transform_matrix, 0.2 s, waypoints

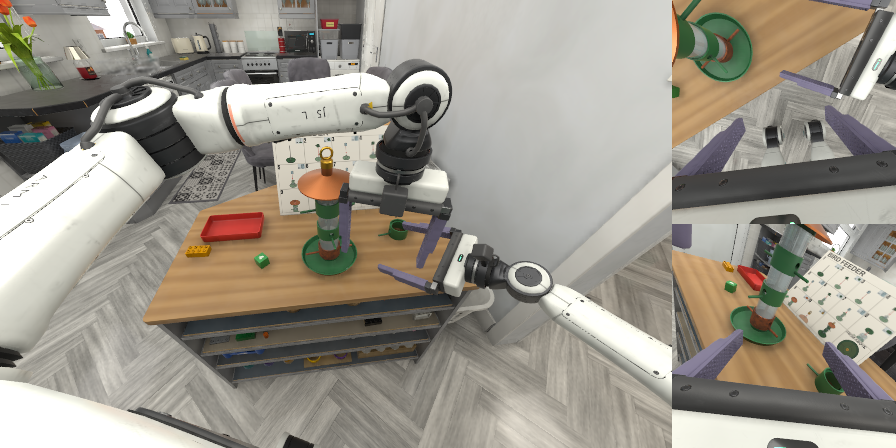R 564 -22 839, 40 86 -31, 90 -31 29, 128. L 440 14 945, 0 0 -100, 0 -100 0, 128. Head 16 42. Camera 151 22 1264, 72 20 -67, 27 -96 0
right matrix: -0.155 0.904 0.399 0.564 0.399 -0.312 0.862 -0.022 0.903 0.293 -0.312 0.839; gripper: 0.128
left matrix: 1.000 0.000 0.000 0.440 0.000 -1.000 0.001 0.014 0.000 -0.001 -1.000 0.945; gripper: 0.128
head: 0.272 0.733

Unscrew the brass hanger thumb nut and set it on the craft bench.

right matrix: -0.050 0.942 0.331 0.557 0.329 -0.297 0.896 0.001 0.943 0.154 -0.295 0.850
left matrix: 1.000 0.000 0.000 0.440 0.000 -1.000 0.000 0.014 0.000 0.000 -1.000 0.946
